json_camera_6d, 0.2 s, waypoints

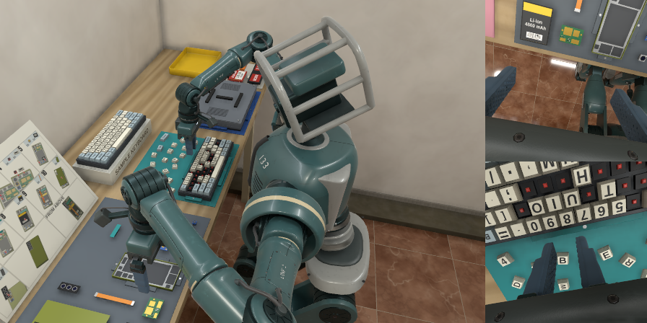R -174 -44 1351, -4 77 63, -22 61 -76, 24. L -177 205 812, -4 77 64, 22 -62 76, 110. Base. Camera 887, 4 -77 -64
{"right": {"position": [-0.174, -0.044, 1.351], "rotation": [0.974, 0.169, -0.151, -0.224, 0.610, -0.760], "gripper": 0.024}, "left": {"position": [-0.177, 0.205, 0.812], "rotation": [-0.975, -0.173, 0.142, 0.220, -0.615, 0.757], "gripper": 0.110}, "base": [0.000, 0.000, 0.000]}

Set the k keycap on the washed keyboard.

{"right": {"position": [-0.198, -0.066, 1.390], "rotation": [0.974, 0.171, -0.149, -0.224, 0.612, -0.758], "gripper": 0.024}, "left": {"position": [-0.177, 0.206, 0.812], "rotation": [-0.975, -0.173, 0.142, 0.220, -0.615, 0.757], "gripper": 0.110}, "base": [0.000, 0.000, 0.000]}
